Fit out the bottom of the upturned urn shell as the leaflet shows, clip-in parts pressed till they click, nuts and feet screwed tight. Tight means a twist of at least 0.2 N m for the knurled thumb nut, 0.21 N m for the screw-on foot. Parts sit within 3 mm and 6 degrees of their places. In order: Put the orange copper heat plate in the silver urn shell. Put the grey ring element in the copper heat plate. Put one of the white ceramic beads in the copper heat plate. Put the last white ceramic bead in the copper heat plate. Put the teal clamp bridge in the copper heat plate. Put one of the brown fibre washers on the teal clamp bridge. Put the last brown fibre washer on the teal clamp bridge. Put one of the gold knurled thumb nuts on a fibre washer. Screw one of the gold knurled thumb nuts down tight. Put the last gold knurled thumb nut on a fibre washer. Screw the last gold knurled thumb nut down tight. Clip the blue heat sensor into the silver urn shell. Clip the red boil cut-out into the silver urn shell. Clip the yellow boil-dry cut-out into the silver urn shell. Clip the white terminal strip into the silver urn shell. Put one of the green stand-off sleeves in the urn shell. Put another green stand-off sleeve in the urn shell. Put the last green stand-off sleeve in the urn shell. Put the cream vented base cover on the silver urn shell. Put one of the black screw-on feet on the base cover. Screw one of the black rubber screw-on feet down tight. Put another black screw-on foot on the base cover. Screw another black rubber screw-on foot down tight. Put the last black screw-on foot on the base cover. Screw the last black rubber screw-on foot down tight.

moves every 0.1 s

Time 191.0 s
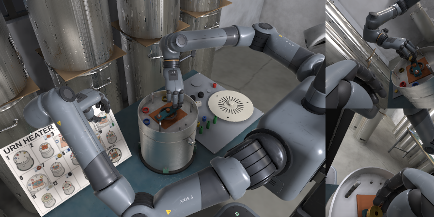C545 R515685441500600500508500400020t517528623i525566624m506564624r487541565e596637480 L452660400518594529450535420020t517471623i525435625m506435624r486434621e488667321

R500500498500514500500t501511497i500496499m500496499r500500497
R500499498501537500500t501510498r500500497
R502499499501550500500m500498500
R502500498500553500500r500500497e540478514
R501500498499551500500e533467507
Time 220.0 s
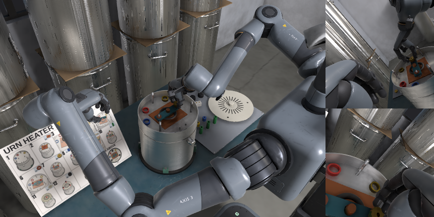C545 R515686441500600500454500589020t515527624i525564624m506562623r487542557e596619477 L452660400518594529450535420020t517471623i525435625m506435624r486434621e488666321

R499501500499451500500t500498500i500503500m500502500e539501521
R500500500499448500500t500497500i500504500m500503500
R500499500500447500500t500497500m500503500e539503516
R500499500500448500500
R500500500499452501500t500499500m500503500r500499502e522492504
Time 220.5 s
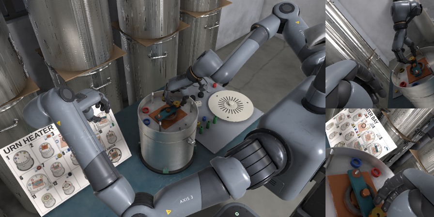C545 R514686441501600501401501511028t515523624i525568624m506566623r487542557e615620486 L452660400518594529450535420020t517471623i525435625m506435624r486434621e488666321

R500499501499458501500t501500500i500501501m500503501r500499505
R500498501499463500500t501501500i500502501m500503501r500499505
R499499500499464500500r500499506
R499500500500464500500t501501500i500501500m500502501r500499505e492526505
R500500500500464500500m500501500e489545507
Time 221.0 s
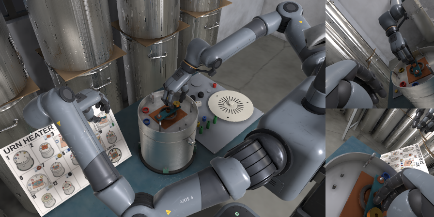C545 R514686441500600501419500442030t516523624i526570625m506569624r487540564e616622486 L452660400518594529450535420020t517471623i525435625m506435624r486434621e488666321

R501501500499459500500m500501500r500500502
R501500500500452499500t500502500i500498500m500499500
R500499499500448499500t500507500i499493500m500493500
R500500499500447499500t500512500i499489500m500488500
R500500499500463499500t500504499i500498499m500499499
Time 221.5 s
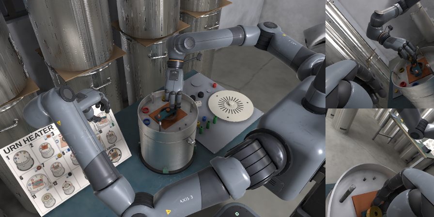C545 R515686441500600500494500400021t517527624i525565625m506564625r487540566e600638482 L452660400518594529450535420020t517471623i525435625m506435624r486434621e488666321

R500500499500484500500t500506498i500499499m500501499r500500498e485500492
R501500500501496500500t501510496i500498498m500502498r500500497
Rm500499499
R500500499501501499500t501510498i500495499m500497500r500500497
R500500498501517499500m500498500r500500497
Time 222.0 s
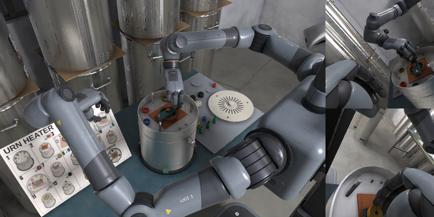C545 R515686441500600499508499400019t517528623i525565624m506563623r487540563e596638480 L452660401518594529450535420020t517471623i525435625m506435624r486434621e488666321

R500500499501539500500e533493517
R501500499501551500500r500500497
R502500499500553500500e540478514
R501500499500549500500r500501497e532468507
R500500498500544500500
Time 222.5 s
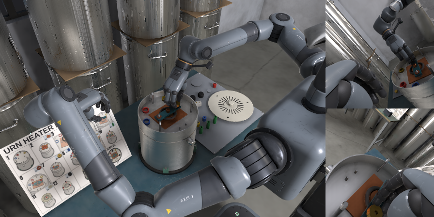C545 R514686442501600501430501429017t515529623i525564624m506562623r487540559e614629487 L453660401518594529450535420020t517471623i525435625m506435624r486434621e488666321

R500500498500541501500t504510498i500495499m500498500r500501498
R501500498500539501500r500501499e509478497
R500500497500538501500m500499500r500501499
R499500497500539501500r500501499
R499500497500544500500r500501499
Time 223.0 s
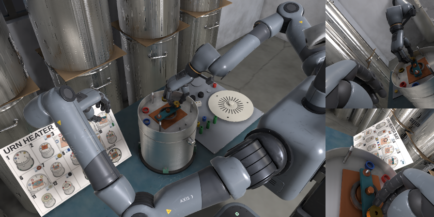C545 R515686442501600500400501495017t515529623i525563624m506561623r487542557e618620486 L453660401518594529450535420020t517471623i525435625m506435624r486434621e488666321

R499500497500552500500e473500492
R498500498501555501500t505511498
R498500498502555501500e457495481
R497499498502556500500
R497500498502552500500t505509498i500496499
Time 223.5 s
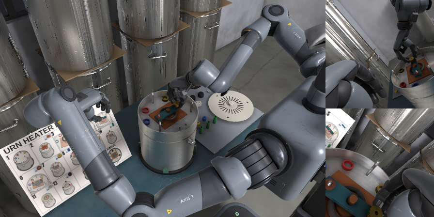C545 R515686441501600499443501582017t515529624i525563624m506561623r486543556e599620479 L453660400518594529450534420020t517471623i525435625m506435624r486434621e488666321

Rt502503499i500499500
R497499499501499501500t500499500i500501500
R498499500500474501500t500499500i500501500m500501500e519496511
R499500500500457501500t500498500i500502500
R500500500500449501500t500498500i500503500m500502500e540501520
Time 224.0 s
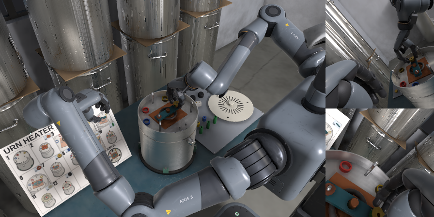C545 R514686441500600500433500575021t515526624i525565625m506563624r486543556e601620480 L452660400518594529450535420020t517471623i525435625m506435624r486434621e488666321

R500500500500447500500t500496500i500505500m500504500r500500501
R500500500499448500500t501497500m500506500r500499505
R500499501499449501500t502498500m500505501e529498508 L500500501
R500499501499454501500t502500500r500499505e519488502
R500498501499460501500r500499505
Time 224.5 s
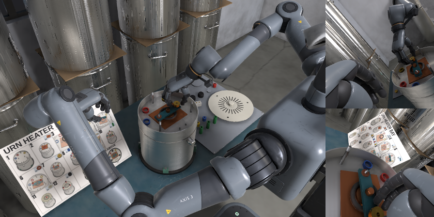C545 R515686441501600501401501487030t516523624i526570625m506569624r487542561e617618486 L452660401518594529450535420020t517471623i525435625m506435624r486434621e488666321

R499499500499464501500r500499505 L500500498
R499499500499464500500r500499504e494513502
R500500499500463500500e491534506
R501500500500460500500e483544504 L500500501
R501500501500455499500
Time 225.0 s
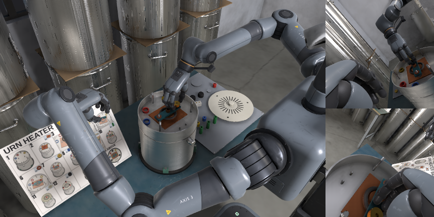C545 R515686441500600500433500426030t517523624i526570625m506570625r487540566e614630487 L452660400518594529450535420020t517471623i525435625m506435624r486434621e488666321

R500500500500450499500t500505500i500496500m500496500
R500500498500447500500t500510500i499490500m500491500
R500500498500453500500t500503500i500499500m500499500
R500499500500474499500t500506498i500499499m500499499r500500499
Rt500510497i500499499m500500499r500500497
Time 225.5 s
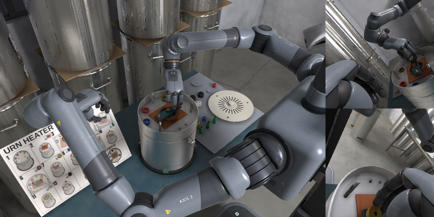C545 R514686441499600499507499400023t517526624i525566625m506566624r487540566e597639481 L452660400518594529450535420020t517471623i525435625m506435624r486434621e488667321

Rt500511497i500497499m500497499
Rt501511497i500496499m500496499r500500497
R501500498501506500500i500496499r500500497e506495503
R500500498502527499500i500495499
R501500499501546499500r500500497
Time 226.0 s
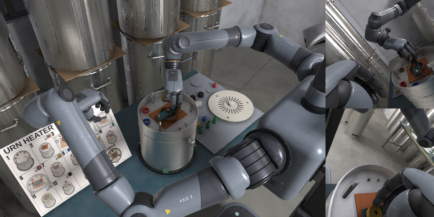C545 R514686441500600500490500401018t517528623i525564624m506562623r487540562e600638483 L452660401519594529450535420020t517471623i525435625m506435624r486434621e488666321

R502499499500553500500i500497499r500500497e542482517
R502499498501552500500t503510498
R501500498501547500500i500497499r500501498e527467504
R500500498500543501500i500496499r500501498
R500499497500540501500t505510498e512475498
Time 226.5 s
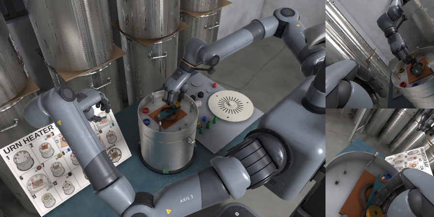C545 R514686442501600501415501448017t514529623i525564624m506561623r487541558e617624487 L452660401518594529450535420020t517471623i525435625m506435624r486434621e488667321

R501499497500538501500r500501499
R500500497500538501500
R500500496500541500500t506510498r500501499
R499500496500548500500e479500494
R498500497501554501500e468497489
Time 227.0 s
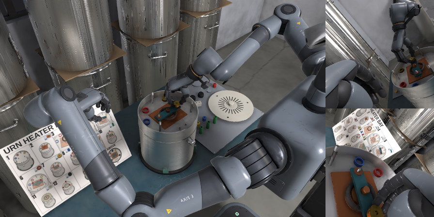C545 R515686442501600499403502523017t514529623i525564624m506561623r486542556e615621486 L453660401518594529450535420020t517471623i525435625m506435624r486434621e488667321

R498499497502556501500t507510498
R497499498502556501500e454497479
R497499499502555501500t509510498
R498499500502544500500t502506499i500498500e464499478
R499499501t497501499i500501500
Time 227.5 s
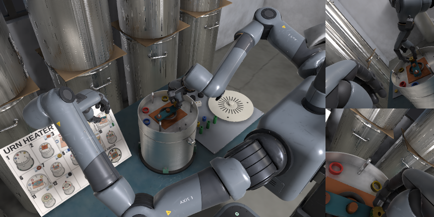C545 R514686440500600499464501593017t519530623i525563624m506564624r486543556e593621476 L452660400518594529451535420020t517471623i525435625m506435624r486434621e488666320

R501499501501503501500t494498500i500502500m500498499
R502499502501496501500t495497500i500503500m500499499 L502499502
R502499501501495500500t497498500i500503500m500501499
R501500501500495500500t498498499i500504500m500502499
R499500500500487500500t499498499i500502500m500503500
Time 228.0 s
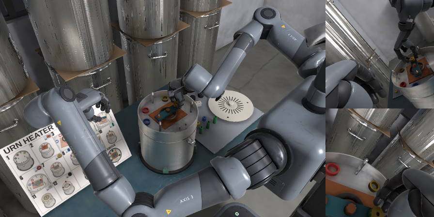C545 R515686441500600500461500592024t513526623i525567624m506565623r486543556e594620476 L452660401518594529450535420020t517471623i525435625m506435624r486434621e488666321

R499500500500470500500 L500500499
R500500500499457500500t500499500e535500519
R501500500499453500500t502499501i500501501m500502501r500499505 L501499500
R501499499499453501500t503499501i500502501m500503501
R500500499499453501500m500503501r500500506e533501512
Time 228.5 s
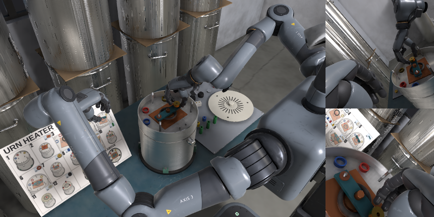C545 R515686441501600500409500542029t514523623i526569625m506568624r487542560e610622485 L453660401518594529450535420020t517471623i525435625m506435624r486434621e488667321

R500500500499454500500t502500500r500499505
R500499500499457500500r500499505
R500498500499458501500t501505500i500496500m500498501r500499504
R500498500499460501500t501510500i499491500m500492501
R499499500499462500500m500491500
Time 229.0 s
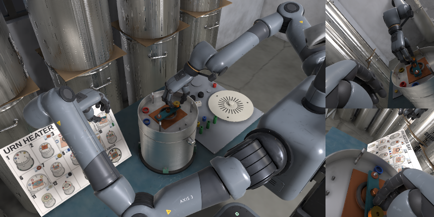C545 R515686441500600501408501461024t517526624i525566625m506567625r487541566e618620486 L452660400518594529450535420020t517471623i525435625m506435624r486434621e488666321

R499499499499473500500t501503499i500499499m500500499
R499499499499488500500t501506497i500500498m500502498r500500497
Rt500509496i500498498m500501498
Rt500509497m500499499
Rt500510498i500496500m500497500r500500497
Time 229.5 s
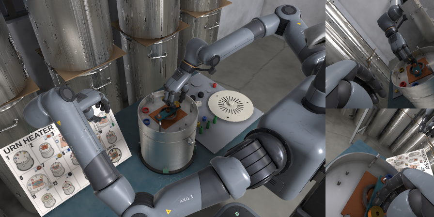C545 R515686441500600500420500440020t517528623i525564624m506564623r487541564e617623487 L452660401518594529450535420020t517471623i525435625m506435624r486434621e488666321

R499498498500507500500t502517496i499492499m500494499
R498499498500519500500t503527491i499487496m500490496r500500497e504493499
R499499499500526500500t503528490r500500497
R499498499500528500500t505530489i499486495m500492497
R498499499500528500500t507529489m500491496r500501497
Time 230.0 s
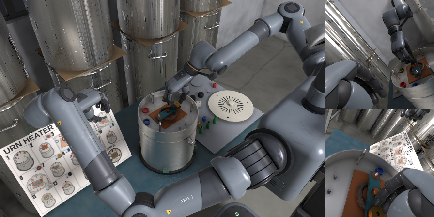C545 R515686441501600500405501470016t512529623i525562624m506562623r487541559e618620486 L453660400518594529450535420020t517471623i525435625m506435624r486434621e488667321

R498499500500528501500t510529489m500490496
R498499500500529501500i499488496r500501498
R498499500500529500500
R498499499500524500500t513530489r500501499
R498499499501516500500
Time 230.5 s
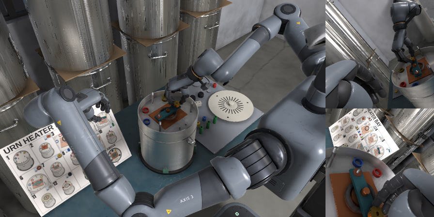C545 R515686441500600500402500520015t511529623i525562624m506560622r487542557e615621486 L453660400518594529450535420020t517471623i525435625m506435624r486434621e488666321

R499499499501511500500
R498499499500510500500t514530488i499487495
R498499499500510500500
R500500500500498500500t515530488
hold
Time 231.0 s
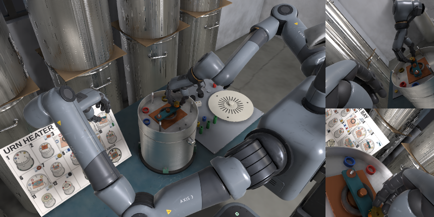C545 R515686441500600500405500530016t512529623i525562624m506560623r486543557e614622486 L452660400518594529450535420020t517471623i525435625m506435624r486434621e488666321

hold
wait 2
Rt504522492i499488496m500493497
Rt501508498i500496499m500498499
Rt500499500i500501500m500501500
Rt500499500i500502500m500501500
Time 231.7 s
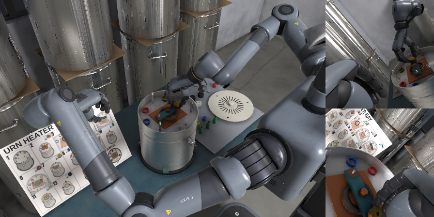C545 R515686441500600500404500529018t520528623i525564624m506561623r486543557e614622486 L452660400518594529450535420020t517471623i525435625m506435624r486434621e488667321

Rt500499500i500502500m500502500
Rt501499500i500502500m500503500
Rt501497499i500504500m500505500
hold
Ri500502500m500502500
R500500500t498499500m500501501r500499504
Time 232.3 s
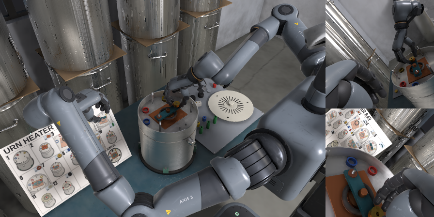C545 R515686441500600500404500529027t520524623i525568624m506566623r486543557e614622486 L452660400518594529450535420020t517471623i525435625m506435624r486434621e488667321

R500498500t497500501m500502501r500499505
R500490500i500501500m500502501r500499505
R500480502500501500500t498498501i500504500m500505501r500499505
R497475511500504500500r500499505
R492475522500507500500r500499504
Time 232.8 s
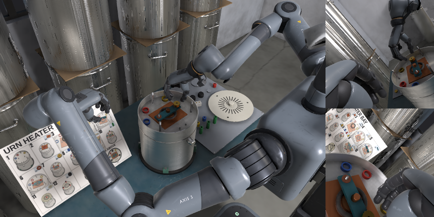C545 R514679443500600500405500532032t517523624i526571624m506571624r487541564e615618485 L452660400518594529450535420020t517471623i525435625m506435624r486434621e488667321

R487484536500511500500e501490497
R483495546500514500500r500500501
R483504549500516500500
R484510549500517500500
R487518547501517500500
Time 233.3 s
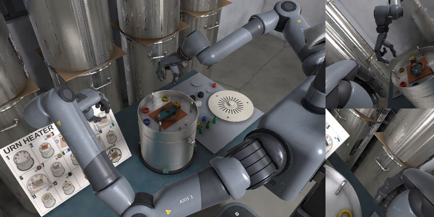C545 R506677467500600499417501556034t517522624i526572624m506572624r487540566e613618485 L452660400518594529450535420020t517471623i525435625m506435624r486434621e488666321

R490528543501517500500e489513500
R493536537501517501500e489516500
R496542532501516501500e488520500
R497544530501516500500
R498545529501516500500
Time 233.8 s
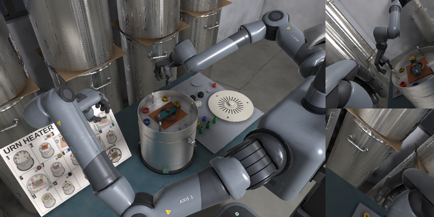C545 R502696487501600500438501579034t517522624i526572624m506572624r487540566e607628484 L452660400518594529450535420020t517471623i525435625m506435624r486434621e488667321

R498546529501515501500
R498546528500515501500
R498545528500515501500e483526493
R498545528501515500500e481525489
R498543527501515500500
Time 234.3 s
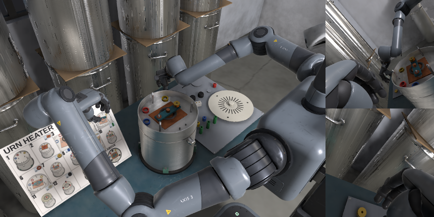C545 R501721503501600500464501593034t517522624i526572624m506572624r487540566e598643481 L452660400518594529450535420020t517471623i525435625m506435624r486434621e488667321

R498540525501514501500
R498530518501510501500
R499519511501507501500
R500509505
R500503501
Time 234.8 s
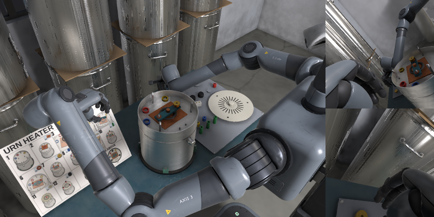C545 R500736512500600500480500598034t517522624i526572624m506572624r487540566e591654475 L452660400518594529450535420020t517471623i525435625m506435624r486434621e488667321

R500500500500500500500
R500500500
hold
R499501500
R497507501
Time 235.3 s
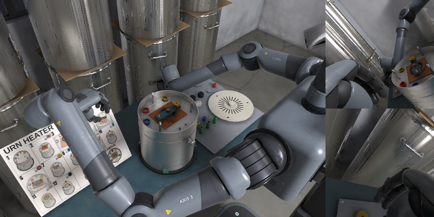C545 R500736512500600500480500598034t517522624i526572624m506572624r487540566e591655475 L452660400518594529450535420020t517471623i525435625m506435624r486434621e488667321

R495514502
R495520502
R496523502
R498520501
R500516500
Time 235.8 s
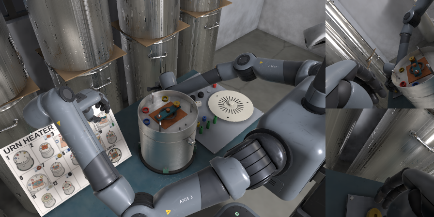C545 R498747513500600500481501598034t517522624i526572624m506572624r487540566e586663468 L452660400518594529450535420020t517471623i525435625m506435624r486434621e488667321

R500508500
hold
hold
Rt500504500i500498500m500497500
Rt500506500i500496500m500495500
hold
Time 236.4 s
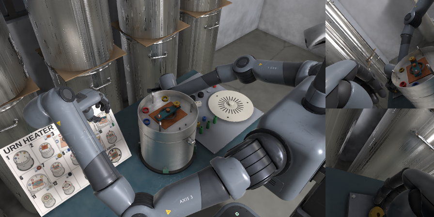C545 R498749513500600500480500598027t517526624i526570624m506569625r487540566e585665466 L452660400518594529450535420020t517471623i525435625m506435624r486434621e488667321

Rt500505500i500496500m500495500
Rt500505500i500496500m500495500
Rt500505500i500496500m500495500
Rt500500499i500496500m500500499
Rt500500499i500496500m500501499
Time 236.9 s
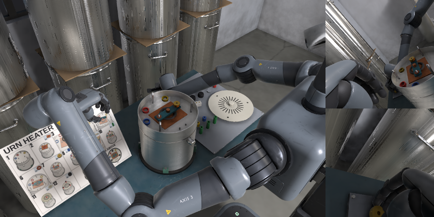C545 R498748513500600500481500598021t517528624i525565625m506565625r487540566e585664466 L452660400518594529450535420020t517471623i525435625m506435624r486434621e488667321

Rt500505499i500499500m500497499
Rt501511498i500499499m500495499r500500498
Ri500499499r500500497
Ri500498499
Ri500497499m500495498r500500497
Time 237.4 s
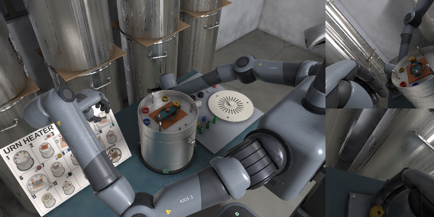C545 R498748513500600500481500598018t517530624i525565624m506565625r487540564e585665466 L452660400518594529450535420020t517471623i525435625m506435624r486434621e488667321

Rr500500497
hold
R500498500t500509498r500500497
R500490500i500497499m500495498e502489506
R500479499m500494498r500501497
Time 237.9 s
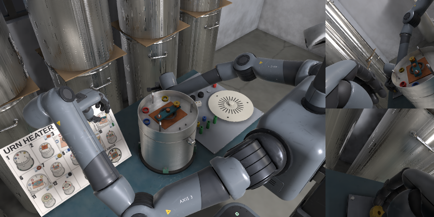C545 R498745513500600500481500598018t517530624i525565624m506565624r487541559e585663468 L452660400518594529450535420020t517471623i525435625m506435624r486434621e488666321

R501466496500498500500t501510497i500496499
R502457491500496500500r500501498
R502452485500495500500t501512497m500493498r500501498e516466521
R503451480499493499500t501511497e516463517
R503450478499492499500r500501499
